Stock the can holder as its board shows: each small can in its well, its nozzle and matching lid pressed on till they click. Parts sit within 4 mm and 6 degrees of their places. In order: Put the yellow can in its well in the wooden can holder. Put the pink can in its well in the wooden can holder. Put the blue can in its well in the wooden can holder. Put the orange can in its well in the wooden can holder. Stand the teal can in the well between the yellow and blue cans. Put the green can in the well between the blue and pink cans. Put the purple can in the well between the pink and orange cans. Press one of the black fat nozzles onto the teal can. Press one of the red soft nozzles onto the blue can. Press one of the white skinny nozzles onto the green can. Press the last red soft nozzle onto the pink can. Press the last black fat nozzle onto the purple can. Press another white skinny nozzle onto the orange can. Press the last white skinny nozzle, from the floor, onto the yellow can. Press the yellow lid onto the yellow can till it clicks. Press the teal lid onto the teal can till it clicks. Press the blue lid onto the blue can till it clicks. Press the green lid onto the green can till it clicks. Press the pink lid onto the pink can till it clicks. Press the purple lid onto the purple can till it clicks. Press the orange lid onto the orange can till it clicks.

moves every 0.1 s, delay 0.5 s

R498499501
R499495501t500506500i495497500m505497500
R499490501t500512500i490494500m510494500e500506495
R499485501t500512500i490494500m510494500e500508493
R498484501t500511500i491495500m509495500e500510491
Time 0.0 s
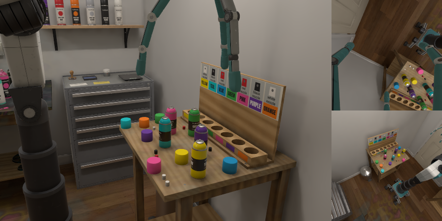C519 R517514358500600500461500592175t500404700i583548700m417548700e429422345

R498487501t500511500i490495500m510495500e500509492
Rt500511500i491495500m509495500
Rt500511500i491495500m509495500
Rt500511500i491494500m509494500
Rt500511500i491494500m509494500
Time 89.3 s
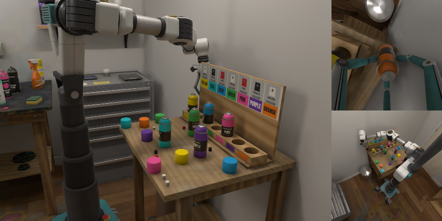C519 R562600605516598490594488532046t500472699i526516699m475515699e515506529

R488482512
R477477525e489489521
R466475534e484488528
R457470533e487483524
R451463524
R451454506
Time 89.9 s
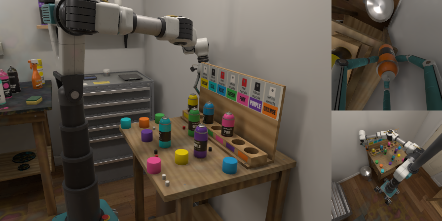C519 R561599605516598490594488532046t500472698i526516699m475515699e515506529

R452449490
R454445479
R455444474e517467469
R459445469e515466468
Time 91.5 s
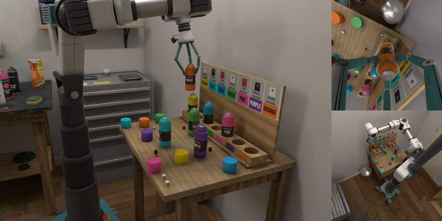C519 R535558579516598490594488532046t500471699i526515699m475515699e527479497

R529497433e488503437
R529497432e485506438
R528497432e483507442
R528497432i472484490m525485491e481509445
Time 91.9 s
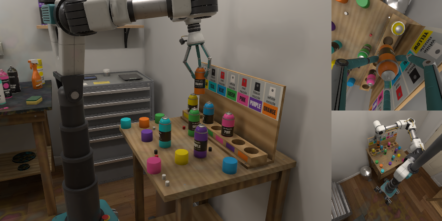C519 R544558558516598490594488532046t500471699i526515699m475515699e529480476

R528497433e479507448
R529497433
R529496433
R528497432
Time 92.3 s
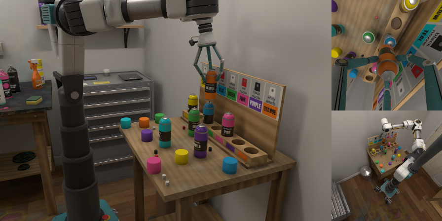C519 R554557536516598490594488532046t500471699i526515699m475515699e526481456

R529496432
R529497432
R529498433
R527504435
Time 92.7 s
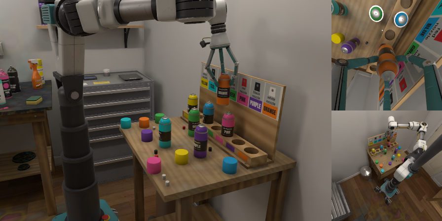C519 R564557515516598490594488532046t500471699i526515699m475515699e519483438

R525513440
R519528453
R513542468
R506552483e498508496
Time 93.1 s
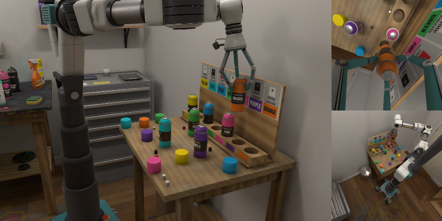C519 R574557493516598490594488532046t500471699i526515699m475515699e512486425

R502555493e501507500
R499548498e503505502
R498538500
R498523500t501519495i473483490m526487491
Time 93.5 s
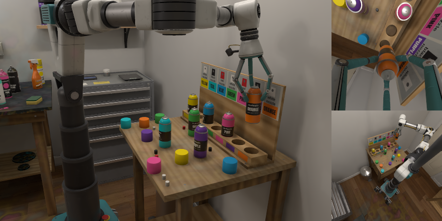C519 R582562475516598490594488532046t500472699i526516699m475514699e506490417

hold
hold
hold
hold
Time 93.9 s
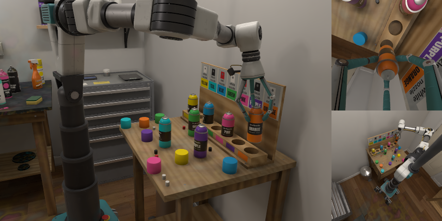C519 R584579472516598490594488532046t500472699i526516699m475514699e506492417

hold
hold
R498497501
hold
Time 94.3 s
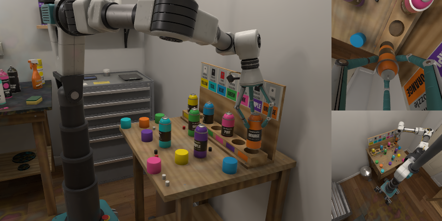C519 R584584472516598490594488532046t500471699i526515699m475514699e506493418

hold
R499501502501500502500
R499504502503500503500
R499509502503500503500
R499512501503500502500t501519496i473483490m526488491
R498517500
R498521500
R498523501
R499522501
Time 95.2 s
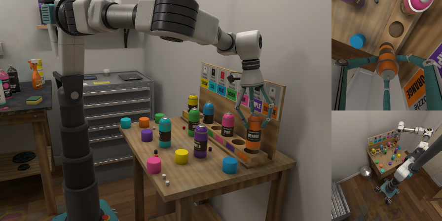C519 R584585473514599491594489532046t500471699i526515699m475514699e507493418

R498516501
hold
hold
hold
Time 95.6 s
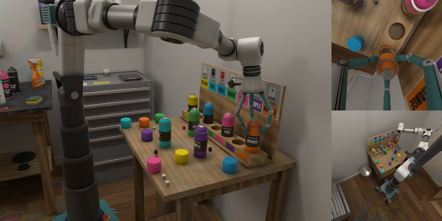C519 R584591473513599493594490532046t500471699i527515699m476515699e507494419

R498498500
hold
hold
hold
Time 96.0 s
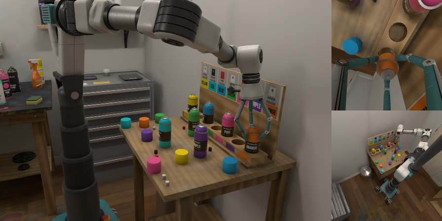C519 R584597473513599493594490532046t500471699i527515699m476515699e508495420

Rt501510498i485492496m513494497
Rt500499500i500500501m500500501
Ri501500500m499500500
Rt500498500i501500500m499500500
R498499500t500498500i501500499m499501499
Rt500498500i502501500m498501500
Rt500493500i505503500m494503500
hold
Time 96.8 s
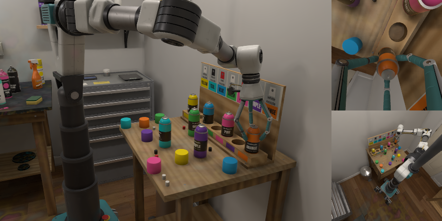C519 R584596473513599493594490532049t500470699i528516700m474516700e508495420

Ri502501500
hold
hold
Rm499500500
hold
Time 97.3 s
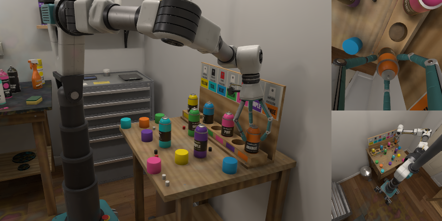C519 R584597473513599493594490532060t500464699i532518700m470518699e508495420

hold
R499487501
R498475500
R495459499
R489452497
R475464491
R463484486
R461501484
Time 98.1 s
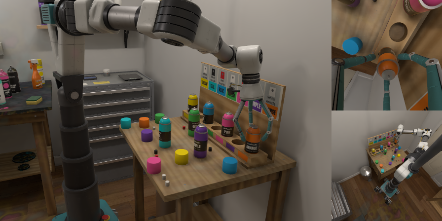C519 R584596473513599493594490532064t500462699i533519700m467519699e508495420

R467507487
R479506493
hold
hold
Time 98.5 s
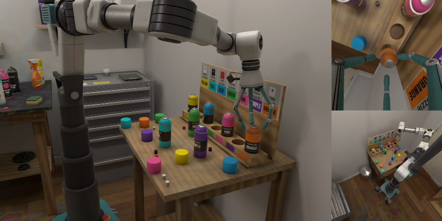C519 R581584472513599494594490532064t500462699i533519700m467519699e504493416

hold
R498499500
hold
hold
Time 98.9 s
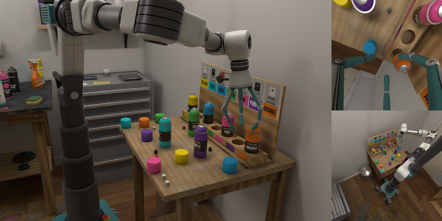C519 R571585467513599493594490532064t500462699i533519700m467519699e497494409

hold
B498501495
B491505481
R497497500500500500500 B482511463
R495496499 B475515449
B473517444
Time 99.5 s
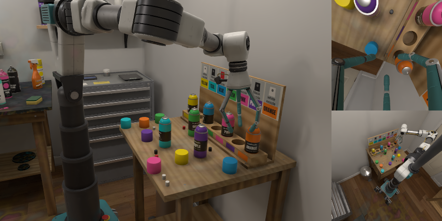C519 R570585467513599493594490532064t500462699i533519700m467519699e497494408

B475515448
B481511461
B490505480
hold
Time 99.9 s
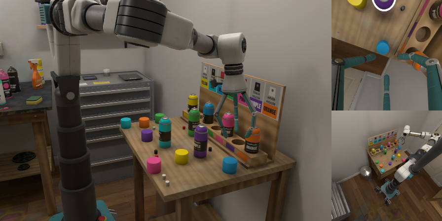C519 R560586454512599492596491525064t500462699i533519700m467519699e486494402

hold
hold
hold
hold
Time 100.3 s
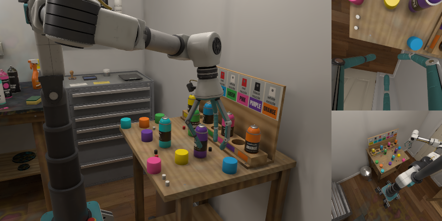C519 R538585433511599491599490512064t500462699i533519700m467519699e456494391

hold
hold
hold
hold
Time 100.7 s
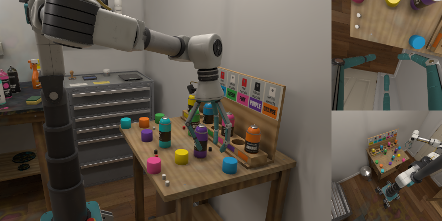C519 R539586432511599491599490511064t500462699i533519700m467519699e455494390

hold
R495496508499493501500
R490494517499485502500
R483494531498471504500
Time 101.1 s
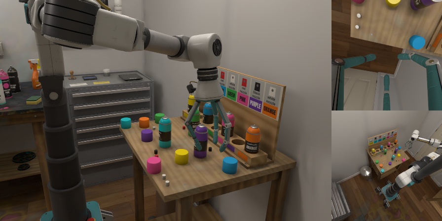C519 R539585432511599491599490511064t500462699i533519700m467519699e455494390

R477495544498459505500
R472496552497450506500
R470497557497445507500
R469497559498443507500
R468497559498443507500
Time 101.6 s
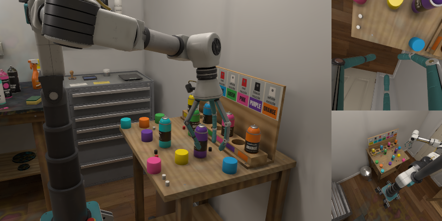C519 R538585434510599491598491517064t500462699i533519700m467519699e455494390

R468497559499443506500
R468497559499443505500e523498516
R468497560500442505500e525496518
R469497559500442505500
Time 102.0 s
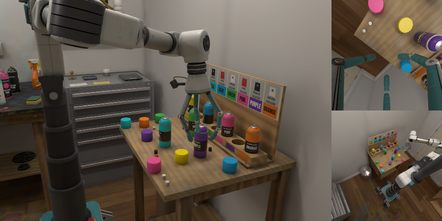C519 R530584449509599493579498561064t500462699i533519700m467519699e458494392

R469497559500442505500
R469496559500443504500
R469496557501444504500
R471497554501448503500
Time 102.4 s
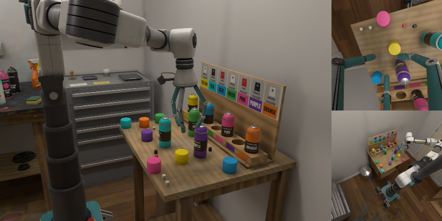C519 R520583467506600495528503596064t500462699i533519700m467519699e465494397

R476500543502458503500e521497523
R483502531501470502500e514498516
R490502517501483501500
hold
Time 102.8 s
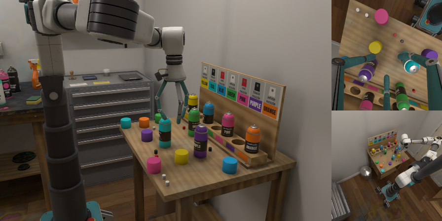C519 R511583486503600497465504594064t500462699i533519700m467519699e474493405

hold
R498499501
hold
hold
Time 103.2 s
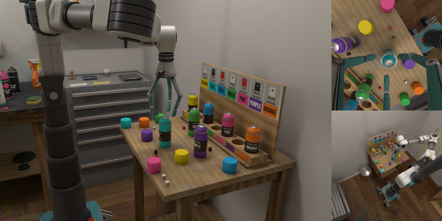C519 R503583501501600499425501566064t500462699i533519700m467519699e483493414

R499509500
R499520500
R499532500
R499537501
R499536501
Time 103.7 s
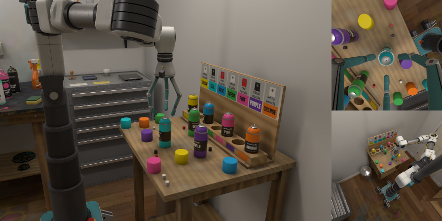C519 R502583503500600500420500560064t500462699i533519700m467519699e484493415

R498530501
R499519500
hold
hold
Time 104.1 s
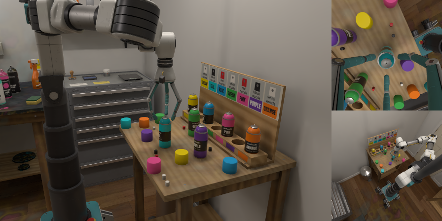C519 R502590503500600500420500560064t500462699i533519700m467519699e484495416

hold
hold
hold
R498499501
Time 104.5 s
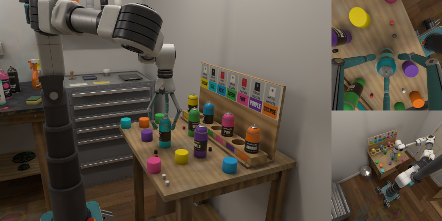C519 R502599503500600500420500560064t500462699i533519700m467519699e485499417

Rt500505500i495498500m504498500
hold
Rt500505500i495498500m504498500
Rt500505500i495497500m504498500
Rm504498500
Rt500499500i496497500m504498500
Rt500501500i498499499m501500500
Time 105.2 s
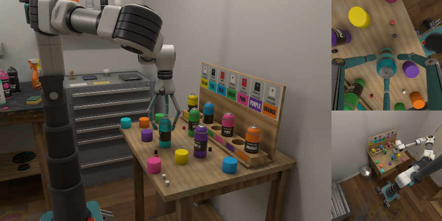C519 R502599503500600500420500560059t500465699i531518700m469518699e485500417

Rt500509498i489493497m510494498
Rt500518495i480488493m519489494
Rt500522494i473484491m526485491
hold
Ri473483491
hold
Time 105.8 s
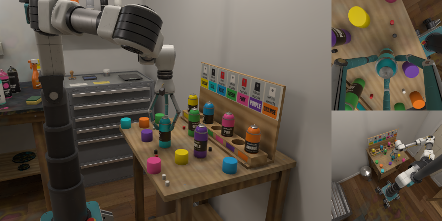C519 R502599503500600500420500560050t500468699i526515700m473516699e485500417

hold
R499487500
R499474501
R499455501e495481492
R500441502e495474491
R505434509
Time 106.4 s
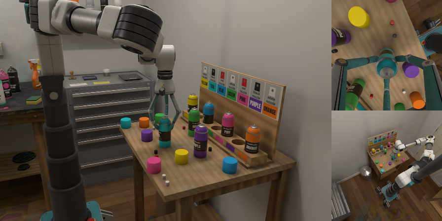C519 R502600503500600500420500560046t500471699i525515699m474515699e485500417

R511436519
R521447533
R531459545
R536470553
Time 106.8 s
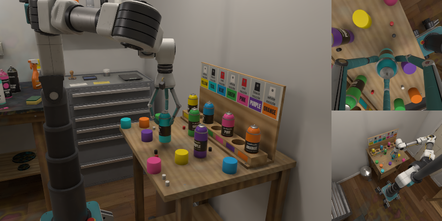C519 R502591503500600500420500560046t500471699i525515699m474515699e484498416

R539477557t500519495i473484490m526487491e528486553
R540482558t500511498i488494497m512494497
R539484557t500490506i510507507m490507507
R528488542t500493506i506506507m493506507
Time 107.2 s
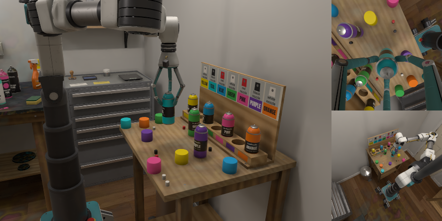C519 R507573509501600500420500560046t500471698i525515699m474514699e486489419

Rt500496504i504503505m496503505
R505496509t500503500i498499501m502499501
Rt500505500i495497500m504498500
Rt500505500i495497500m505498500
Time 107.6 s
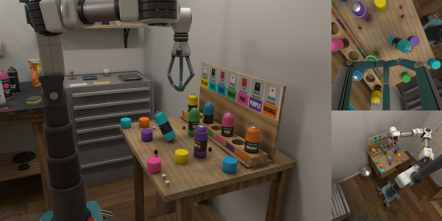C519 R519566526500600500420500560000t500492694i504501694m495501693e496485436

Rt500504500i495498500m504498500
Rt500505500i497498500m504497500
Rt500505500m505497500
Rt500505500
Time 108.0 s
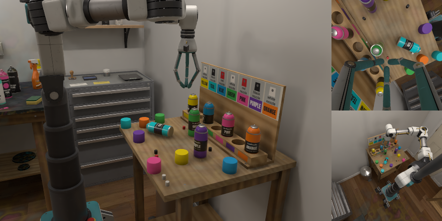C519 R525564535500600500420500560010t500487699i508504700m490506699e500483447

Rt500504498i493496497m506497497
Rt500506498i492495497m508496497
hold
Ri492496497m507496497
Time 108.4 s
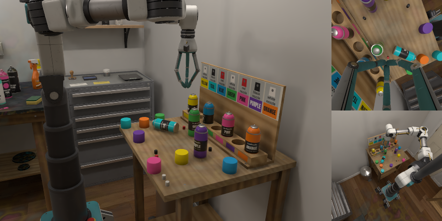C519 R525564535500600500420500560000t500492700i504502700m494503700e500483447

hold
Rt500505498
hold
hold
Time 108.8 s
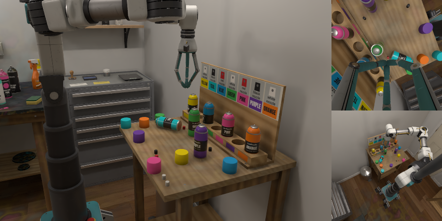C519 R525564535500600500420500560000t500494700i504502700m495503700e500483447

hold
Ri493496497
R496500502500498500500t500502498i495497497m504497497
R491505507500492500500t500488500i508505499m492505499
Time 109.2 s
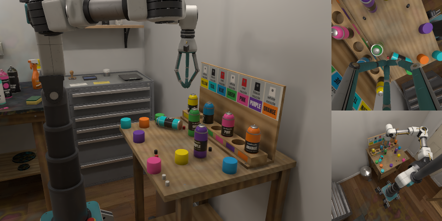C519 R525564535500600500420500560000t500494700i504502700m495503700e500483447

R484514514500484500500t500470501i526515500m475515500
R474527523500473500500t500464500i533519500m468519500
R466538531500465500500
R461545535500459500500t500491499e508521528
R458548537500457500500i503502500m497502500
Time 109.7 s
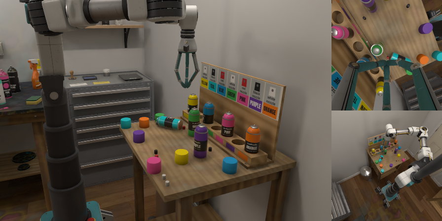C519 R525564535500600500420500560000t500493699i504502700m494503699e500483447

R458549538500456500500
R457549538500456500500
R458549536501457500500
R462544532501461500500
